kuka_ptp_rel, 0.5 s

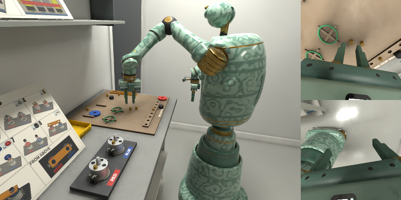R joints -7 12 6 135 121 163 95, 286 -295 767, 0 0 -100, 28 -96 0, 110. L joints 132 -23 141 109 -98 -57 -94, 464 327 916, 0 0 -100, -71 -70 0, 28. Torso joints 287. Base. Camera -86 1119 1331, 43 -81 -39, -88 -48 3

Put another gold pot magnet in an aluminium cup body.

R: PTP_REL {A1 0.03, A2 0.00, A3 -0.01, A4 -0.05, A5 0.00, A6 0.00, A7 0.00}
L: PTP_REL {A1 -0.92, A2 0.13, A3 0.40, A4 0.00, A5 1.01, A6 1.00, A7 -0.64}
